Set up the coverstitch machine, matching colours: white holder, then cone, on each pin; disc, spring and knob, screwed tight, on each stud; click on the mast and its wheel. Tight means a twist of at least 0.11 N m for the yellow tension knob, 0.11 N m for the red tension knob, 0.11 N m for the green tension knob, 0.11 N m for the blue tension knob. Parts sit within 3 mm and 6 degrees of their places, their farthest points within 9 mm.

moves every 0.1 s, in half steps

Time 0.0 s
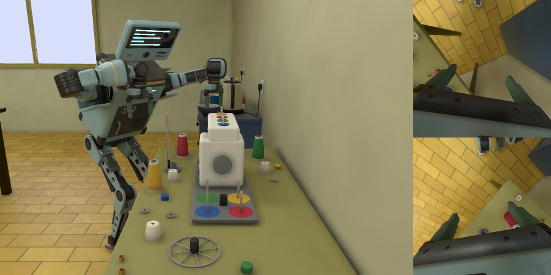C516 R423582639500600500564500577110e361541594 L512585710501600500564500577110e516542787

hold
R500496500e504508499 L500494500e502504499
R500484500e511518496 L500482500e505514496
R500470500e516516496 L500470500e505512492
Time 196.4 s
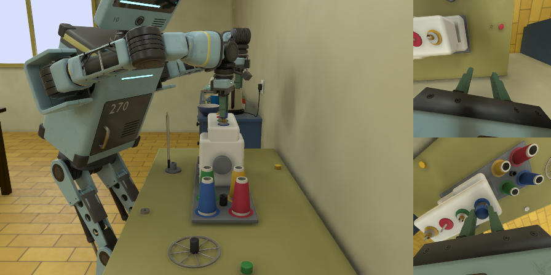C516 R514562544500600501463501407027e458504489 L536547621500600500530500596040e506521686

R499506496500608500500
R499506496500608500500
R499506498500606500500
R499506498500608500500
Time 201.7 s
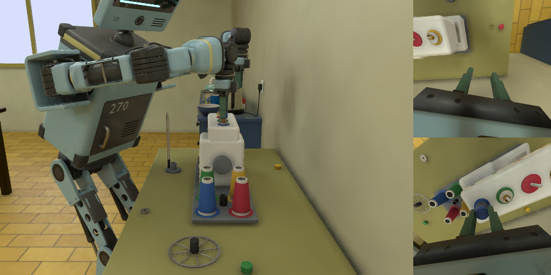C516 R514562544499600501533499594027e460516488 L536547621500600500530500596040e506521686

R501500497500610500500
R501500497500608500500
R501500497500608500500
R501500497500612500500
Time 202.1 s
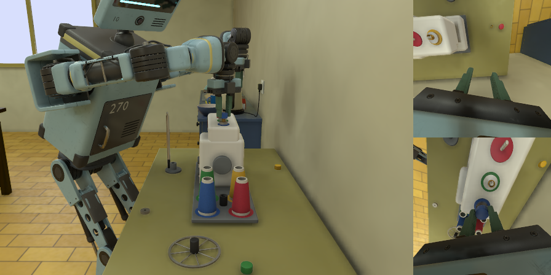C516 R514562544499600501586500551027e460514488 L536547621500600500530500595040e506521686

R501500497500612500500e495486498
R501500497500610500500
R500500496500610500500
R500500496500610500500
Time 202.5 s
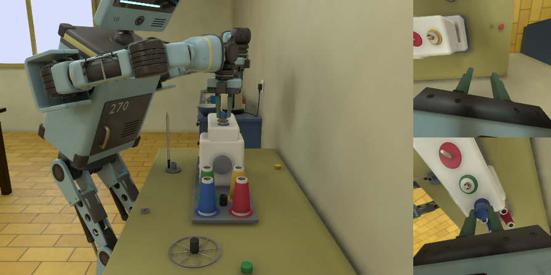C516 R514562544499600501592501462027e460512488 L536547621500600500530500596040e506521686

R500500496500610500500e496482500
R500500496500610500500
R500500496500612500500
R499500496500610500500
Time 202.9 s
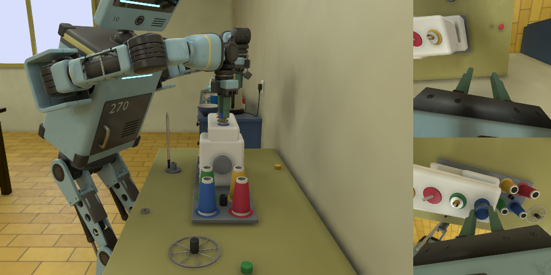C516 R514562544499600501535502406027e459508488 L536547621500600500530500595040e506521686

R499500496500610500500
R499500496500610500500
R500500496500610500500e496478506
R500500496500610500500
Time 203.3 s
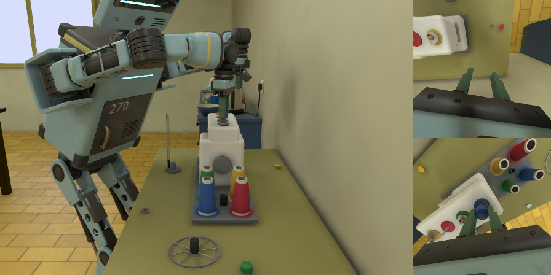C516 R514562544499600501456501410027e458505489 L536548621500600500530500595040e506521686

R500500496500610500500
R500498496500610500500
R500498496500610500500
R500498496500610500500
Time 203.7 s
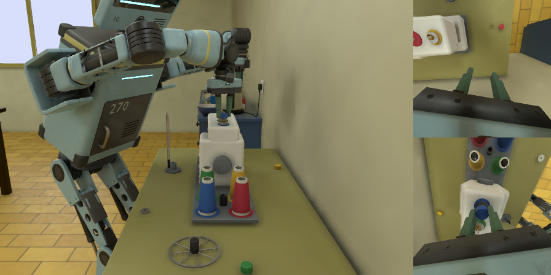C516 R514562544499600501404500471027e457501490 L536547621500600500530500596040e506521686

R500498496500610500500e490472508
R500498496500610500500
R500498496500602500511
R500498496500566500500
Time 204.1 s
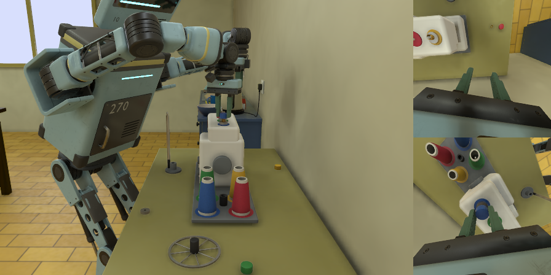C516 R514562544499600501410499544035e456496493 L536547621500600500530500595040e506521686

hold
R500500500500504500500
hold
hold
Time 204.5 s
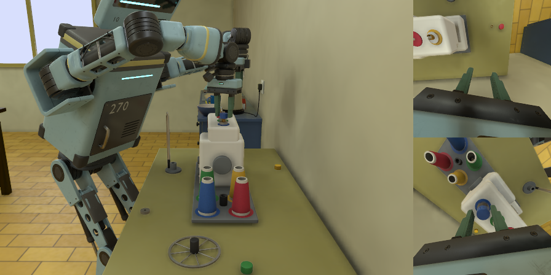C516 R514562544499600501413499549038e456495493 L536547621500600500530500595040e506521686

hold
R500500500500454500500
R500500500500408500500
R500502500500394500500
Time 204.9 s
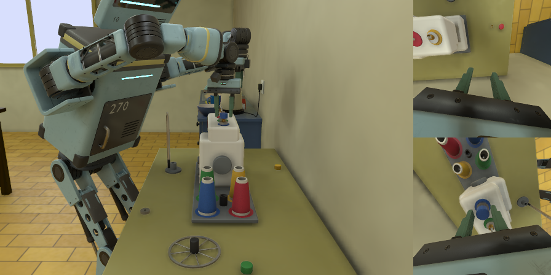C516 R514562544499600501400499507038e456497492 L536547621500600500530500595040e506521686

R500502500500392500500
R500500500500390500500
R500500500500392500500
R498500501499392498500
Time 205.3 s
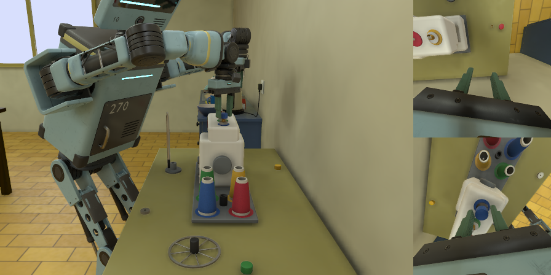C516 R514562543499600501427500432038e458503490 L536547621500600500530500595040e506521686

R500500500499392498500
R500500500500392500500
R500502500500392500500
R500502500498390501500
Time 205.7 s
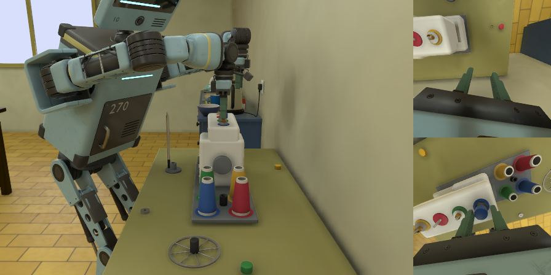C516 R514562543499600501499501400038e458507488 L536547621500600500530500596040e506521686

R501500502498392501500
R501500502500392500500
R500500500500392500500e501508497
R499500498500392500500
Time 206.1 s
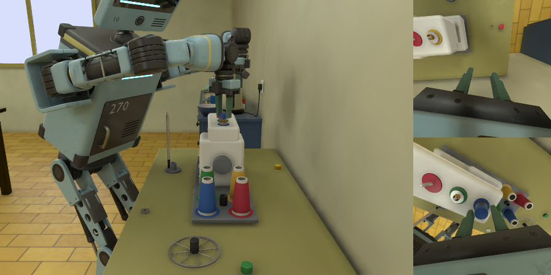C516 R514562543500600501572501431038e459510488 L536547621500600500530500596040e506521686

R500500500500390500500
R500502500500390500500
R500500500500392500500
R500500500500392500500
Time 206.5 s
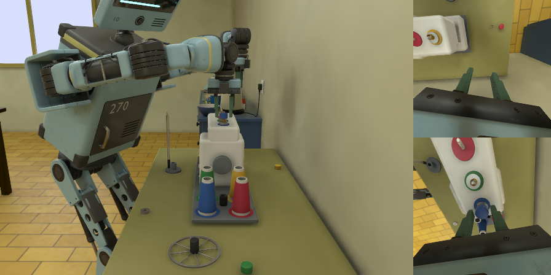C516 R514562543500600501600500505038e460512487 L536547621500600500530500595040e506521686

R500500500500390500500
R501500502500390500500
R500500500498392501500
R500500500498392501500
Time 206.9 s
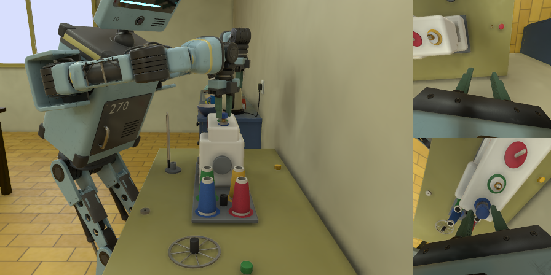C516 R514562543499600501564500577038e460515487 L536547621500600500530500596040e506521686

R501500502500392500500
R500500500500392500500
R498500501500390500500
R498500501500390500500
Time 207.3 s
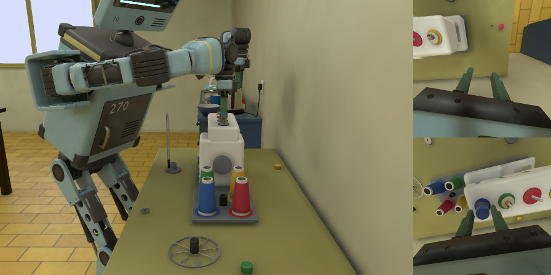C516 R514562544500600502488498599038e460517487 L536547621500600500530500596040e506521686

R500500500500400500500
R502500499498436501500
hold
R500500500500496500500
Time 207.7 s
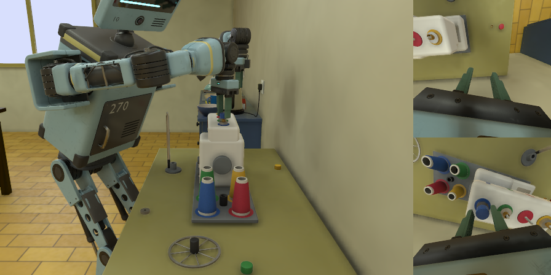C516 R514562544499600501452499588038e461518488 L536547621500600500530500596040e506521686

R500500500500500500462
hold
hold
hold
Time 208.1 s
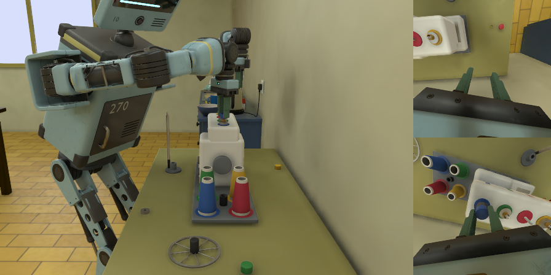C516 R514562544499600501452499587027e461518488 L536547621500600500530500596040e506521686

R499500498500508500500
R499500498500546500500
R499500498500586500500e497486499
R499500498500606500500
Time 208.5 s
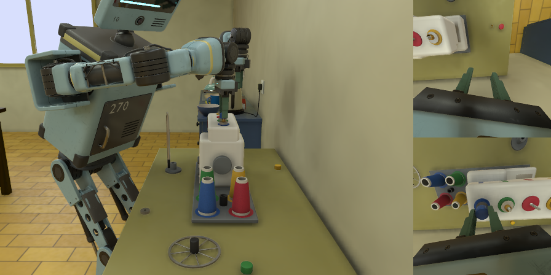C516 R514562544499600501492499600027e461517488 L536548621500600500530500596040e506521686

R499500498500610500500
R501500497500610500500
R501500497500608500500
R501500497500610500500
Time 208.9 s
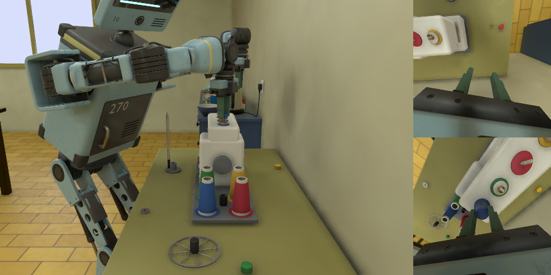C516 R514562544499600501560500580027e460515488 L536547621500600500530500596040e506521686

R501500497500610500500
R501500497499608498500
R501500497499608498500e495484498
R501500497499610498500
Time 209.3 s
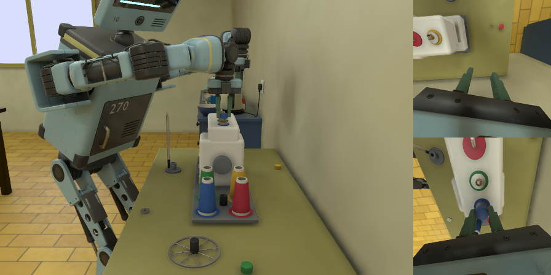C516 R514562544499600501600501501027e460513488 L536548621500600500530500595040e506521686

R501500497499610498500
R500500496499610498500
R500500496499610498500
R500500496499608498500e497482499
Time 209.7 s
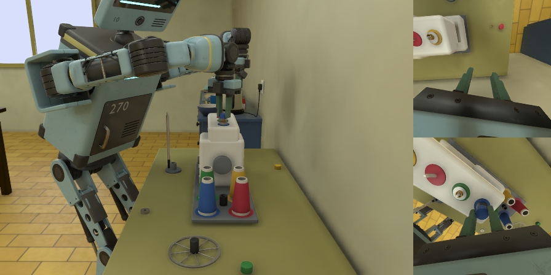C516 R514562544499600501576502435027e459511488 L536547621500600500530500596040e506521686

R500500496499608498500
R500500496500610500500
R500500496500610500500
R500500496500608500500e495478504
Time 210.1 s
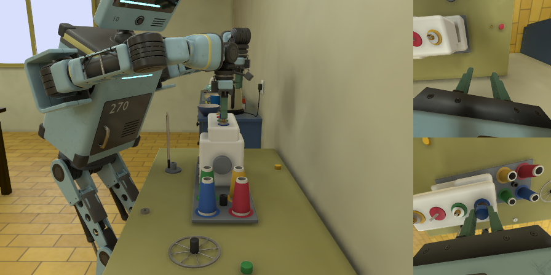C516 R514562544499600502504502400027e459508488 L536548621500600500530500595040e506521686

R500500496500608500500
R500500496500610500500
R500500496500610500500
R500500496500608500500
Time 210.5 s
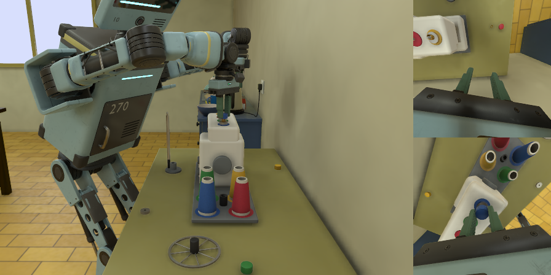C516 R514563544499600501424500435027e458504490 L536547621500600500530500596040e506521686

R500500496500610500500
R500500496500612500500
R500498496500610500500e493474509
R500498496500608500500
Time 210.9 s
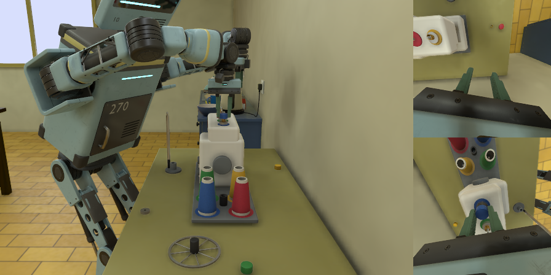C516 R514563544499600501400499501027e457499491 L536547621500600500530500596040e506521686

R500498496500602500511
R500498496500564500500
R499500498500524500500
hold
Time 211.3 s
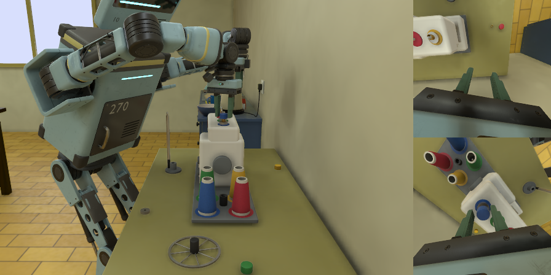C516 R514563543499600501413499549038e456496492 L536547621500600500530500595040e506521686

hold
hold
hold
R500500500500454500500
R500500500500408500500
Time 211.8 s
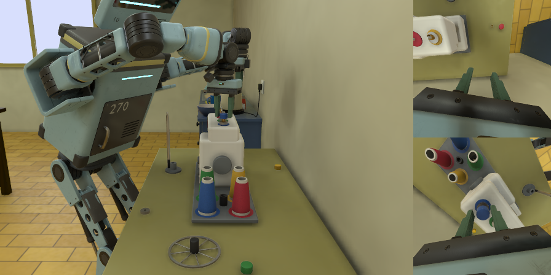C516 R514562543499600501407499536038e456497492 L536547621500600500530500595040e506521686

R500500500500394500500
R500500500500392500500
R500502500500392500500
R501502502500390500500
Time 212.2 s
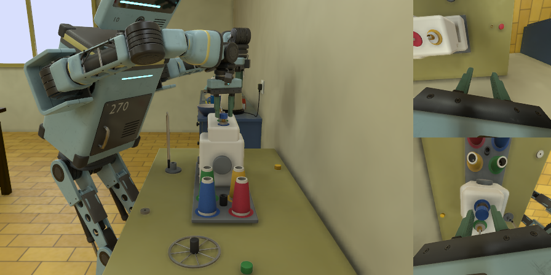C516 R514562543499600501409500458038e457502490 L536547621500600500530500595040e506521686

R501500502500390500500
R500500500500392500500
R500500500499390498500
R498500501499392498500
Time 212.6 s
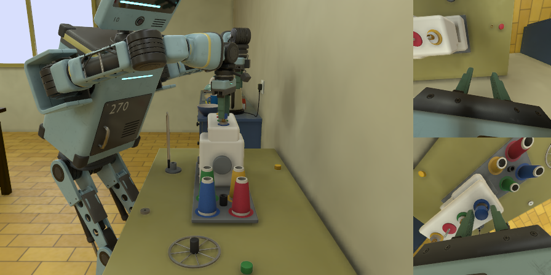C516 R514562543499600502459501409038e458506488 L536547621500600500530500596040e506521686

R498500501498392501500e502508499
R500500500498392501500
R500502500500390500500
R500502500500390500500
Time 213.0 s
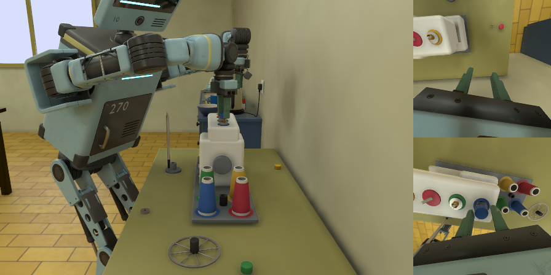C516 R514563544500600501549501413038e459509488 L536547621500600500530500596040e506521686

R502500499500392500500
R501500502500390500500
R500500500500390500500
R500500500500390500500
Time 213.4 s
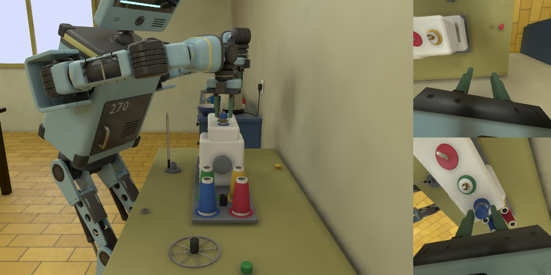C516 R514562544500600501597501476038e460512487 L536547621500600500530500595040e506521686

R500500500498392501500
R500500500498392501500
R501500502500392500500
R500502500500390500500
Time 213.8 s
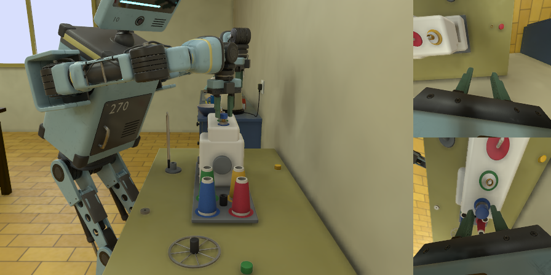C516 R514562544500600501584500554038e460515487 L536547621500600500530500596040e506521686

R500500500500390500500
R500500500500392500500
R500500500498392501500
R498500501498390501500
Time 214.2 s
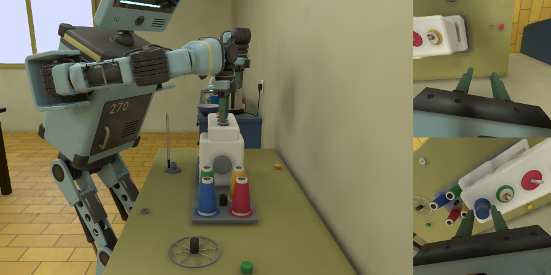C516 R514563543500600501518499598038e460517487 L536547621500600500530500596040e506521686

R500500500500392500500
R500500500500398500500
R500500500500436500500
hold
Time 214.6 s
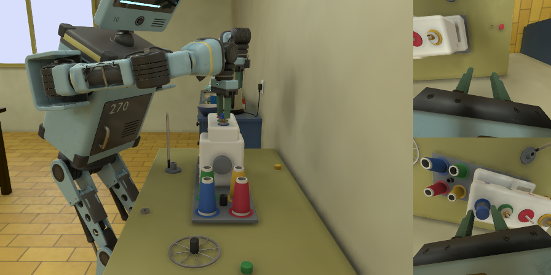C516 R514562543500600501452499588038e461519487 L536547621500600500530500595040e506521686

hold
R500500500500500500462
hold
hold
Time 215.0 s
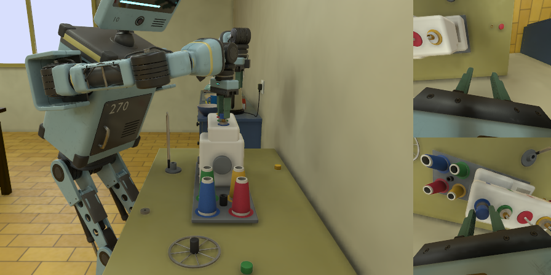C516 R514562544500600502451498587027e461519487 L536547621500600500530500595040e506521686

hold
R500500500500508500500
R500500500500542500500e497490499
R502500499500578500500
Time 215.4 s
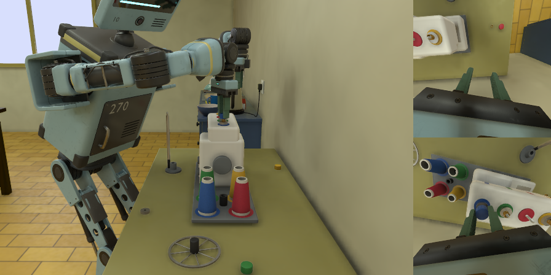C516 R514563544500600502463498593027e461518487 L536547621500600500530500595040e506521686

R501500497500594500500
R501500497500598500500
R501500497500598500500
R501500497500598500500
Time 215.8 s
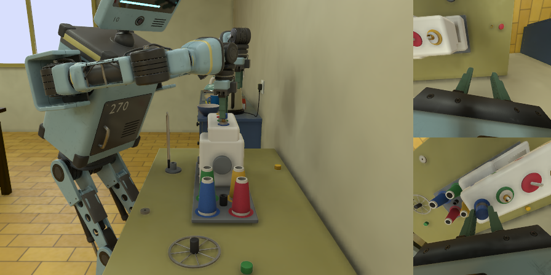C516 R514563544500600501534499594027e460516487 L536547621500600500530500596040e506521686

R501500497500598500500
R501500497500598500500e498488501
R501500497500600500500
R501500497500600500500
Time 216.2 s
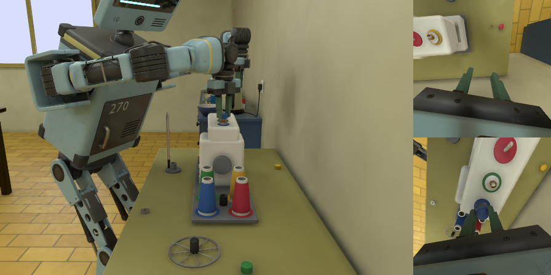C516 R514563544499600501588500547027e460514488 L536547621500600500530500596040e506521686

R501500497500598500500
R500500496500600500500
R500500496500598500500e495484498
R500500496500598500500 Le499496498
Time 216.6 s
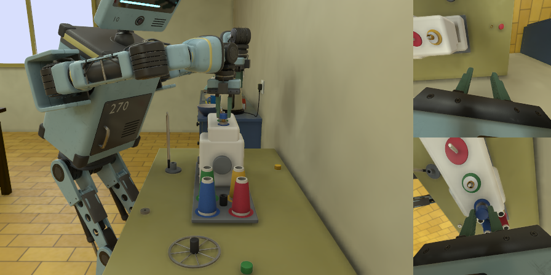C516 R514563544499600501597501475027e460512488 L536548621500600500530500596040e506521686

R500500496500598500500
R499500496500592500500
R499500496500558500500
R499500496500522500500
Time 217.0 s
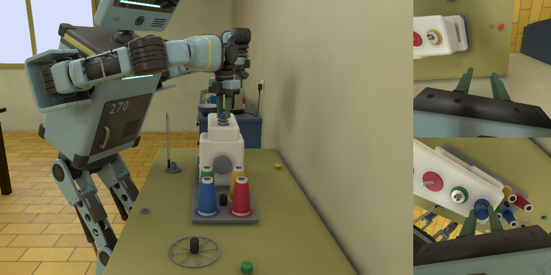C516 R514563544500600501566501425027e459510488 L536548621500600500530500595040e506521686

hold
hold
R499500496500502500512 L510514492500498500497
R499496496 L520530484
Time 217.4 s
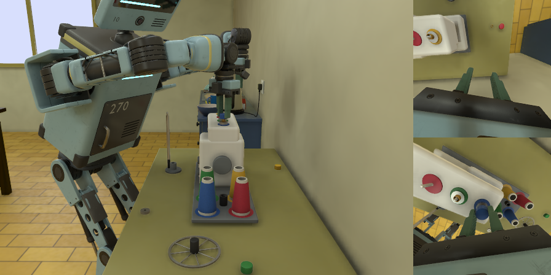C516 R514563544500600501564501423032e459510488 L537549620500600500529500596037e506521686

R499480496500498500500 L531548476500496500500
R496464495500494500500 L543560471500492500500
R481458477500484500500 L550570467500492500500
R464460454500474500500 L553576464499492498500
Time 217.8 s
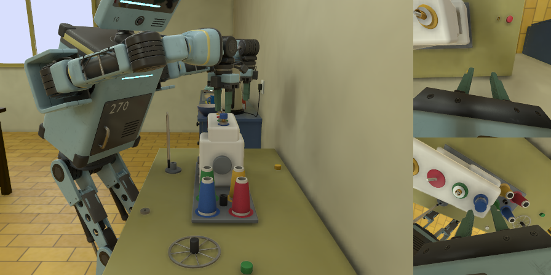C516 R512556541500600501568501427039e457507486 L546561614500600500525500597037e510523681

R450470435501468502500 L552578462499492498500e527512464
R443478427501464502500 L552580462500490500500e527512462
R441486426501464502500 L555580463499490498500e530518455
R440488424500464500500 L555582463499490498500e531522450
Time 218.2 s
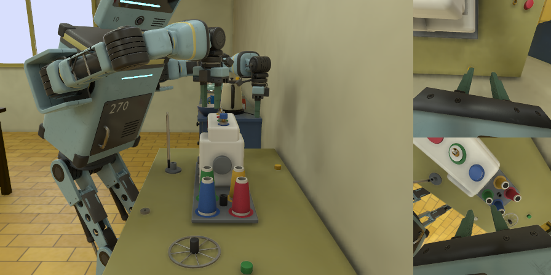C516 R502551528500600501583501444039e447505470 L556576607500600500519500598037e517526672

R440492424499464503500 L555582463499492498500
R442490423499464503500 L553578464499492498500
R443496425501464502500 L551584466499490498500
R440496424500464500500 L550584467499490498500
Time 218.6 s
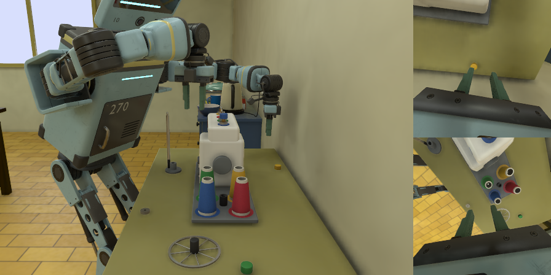C516 R490549511499600501595501469039e433508455 L568594600500600501512499599037e523533660

R441496426500466500500e426508449 L546584468499492498500
R440496424499466503500 L540584470500492500500
R442496423499464503500 L528574479500492500500
R442500423501464502500 L517562487499494498500
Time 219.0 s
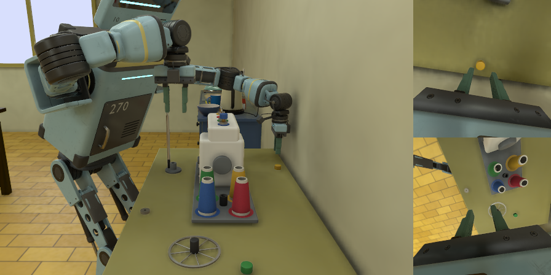C516 R477548495500600500600500495039e417511444 L577612593500600501506499600037e526541648

R440498424500464500500 L509544495
R440498424500464500500 L504528499
R440496424500464500500 L500514500
R442498423498464501500e417516484
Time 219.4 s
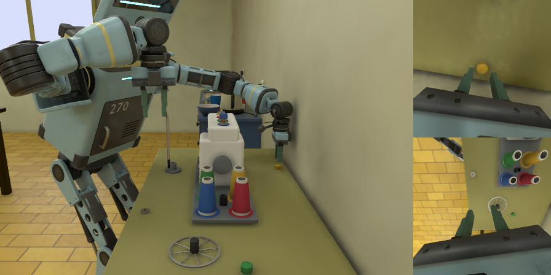C516 R464548478500600501598500522039e398516438 L578621592501600501504499600037e526544645

R443498425498464501500e415512489
R441498426501464502500
R443498425501464502500
R443498425500464500500
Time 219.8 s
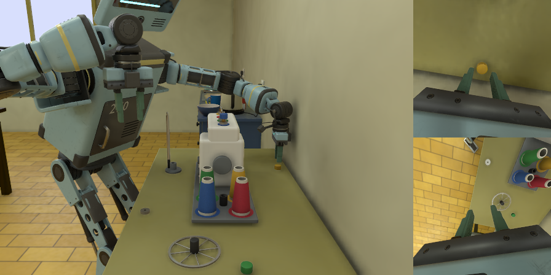C516 R450548459500600501587500550039e380520436 L578621592501600501504499600037e526544645

R450498435498470501500
R458500445498474501500
R472500464500482500500
R483502478500488500500
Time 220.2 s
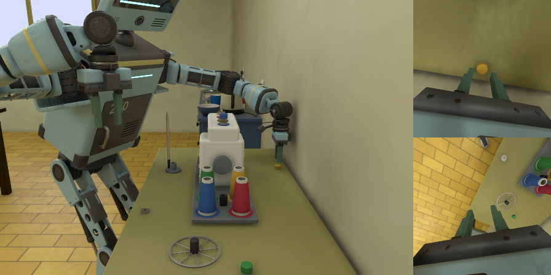C516 R441547447501600501575499566039e369522437 L578621592501600501504499600037e526544645

R492502490
hold
hold
hold
L502522499
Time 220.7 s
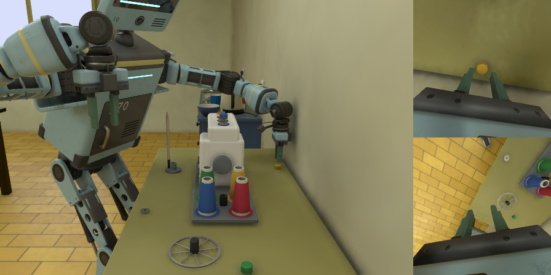C516 R440548446500600500574500568039e368523437 L578621592501600501504499600037e526544645

L502542499
R502500499 L500544500
L500530500
L500518500
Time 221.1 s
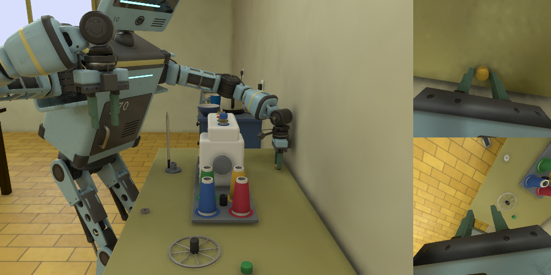C516 R440548446500600500574500568039e368523437 L578629592501600501504499600037e525548643

hold
hold
hold
L500500500500500500463
hold
